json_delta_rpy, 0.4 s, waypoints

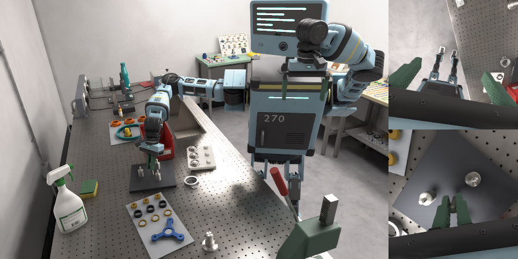R 318 -623 66, 24 -10 -97, -37 -93 0, 12. L 432 2 477, 0 0 -100, 0 -100 0, 110. Base. Camera 1373 -177 833, -87 -18 -46, -18 98 -5

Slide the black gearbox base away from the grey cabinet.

{"right": {"position": {"x": 0.0, "y": -0.2, "z": 0.0}, "rotation": {"roll": -0.1, "pitch": 0.0, "yaw": -0.1}, "grip": 0.23}, "left": {"position": {"x": -0.1, "y": -0.1, "z": 0.2}}, "base": {"forward": 0.0, "left": -0.1, "turn_left": 0.0}}
